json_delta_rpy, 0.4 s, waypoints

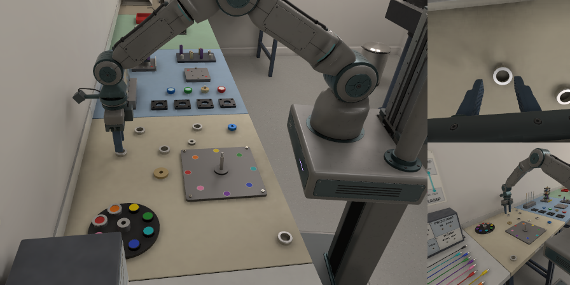R 676 73 896, 0 0 -100, 17 -98 0, 44. Base. Camera 414 880 1490, 0 -81 -58, -100 -3 5

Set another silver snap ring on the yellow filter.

{"arm": {"position": {"x": 1.5, "y": -5.9, "z": -5.2}, "rotation": {"roll": -0.2, "pitch": -0.1, "yaw": 0.0}}}
